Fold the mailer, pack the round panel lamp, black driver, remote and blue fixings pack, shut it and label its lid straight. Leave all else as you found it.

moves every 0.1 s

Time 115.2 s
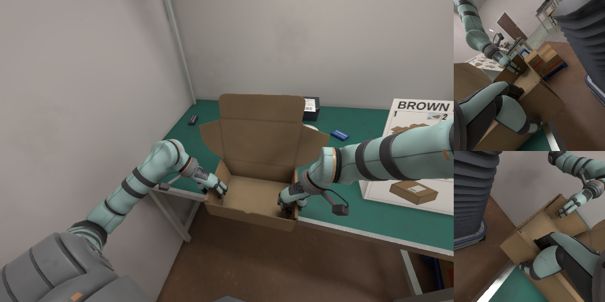C544 R537628307522598496405522521004t515532603i521548604m504548601e568527260 L478627322509600498403510522026t513480603i518442605m504440604e402607283 E534535

L499502500500500501500t500496499i500506499m500503500
Lt500495500i500507499m500503500
Lt500494499i500508498m500504499
Rt501533479i496481491m500489494 L499499499t499503501i500498500m500500501
R500499499500500500500 L500499499t499505502
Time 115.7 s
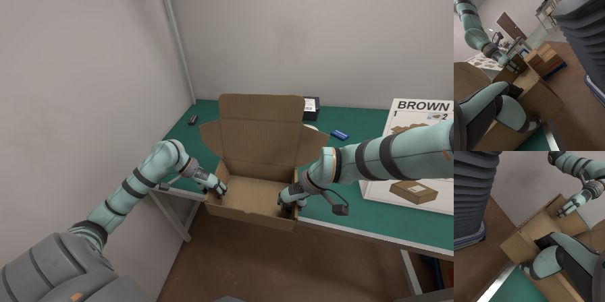C544 R537628307521598496405522521004t514532603i519549604m504549601e568527260 L478627322509600498403509522023t513477604i518442605m504441605e402607283 E534535

Lt499506502i499497501
Ri499483491 Lt500502500
L500498499
Ri501484493 Li500501500m499501500
Ri503487494
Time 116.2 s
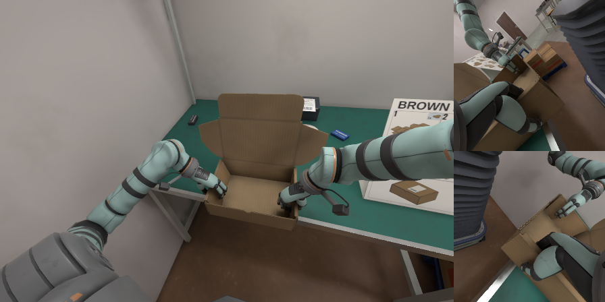C544 R537628307521598496405521521004t512533603i518549604m504549601e569527259 L478627322509600498403509522028t513480604i517440606m503440606e402607283 E534535

Ri501485493
R500499498500500499500i498482491 L499498499i500502499m500501499
Ri500484493 L498498499m500502499
hold
R501500499
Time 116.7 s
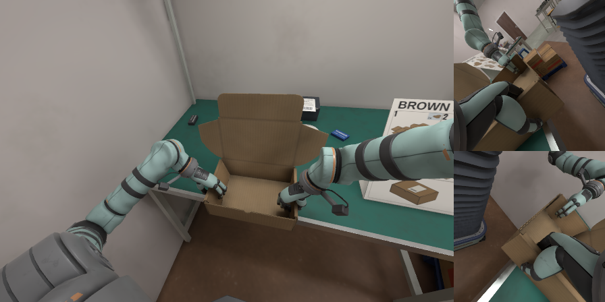C544 R537628307522598496405522521004t511533603i513549603m504549601e568527259 L477627322509600498403509522028t513480604i517440605m503440605e402607283 E534535

R501500499500500499500i503485494 Lm501503499
Li501502499
L500499499t500497501i501500500m501501500
L500500498501500502500t500496500
Ri502484493 L500501498501500503500t500496500i500499500
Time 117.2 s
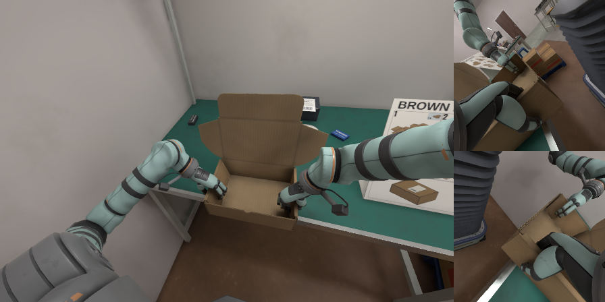C544 R537628307522597496405522521004t511533603i515549604m504550601e568527260 L477628322507600499403507522025t513478605i518440605m504440606e402607283 E534535

L501500499t500495500m500501500
Ri500483492 L501498499500500501500
Rt504532480i498482491 L500499499t500496500
Lt501490497i499507499m500505499
Ri502484493 Lt503475489i499517495m500511496
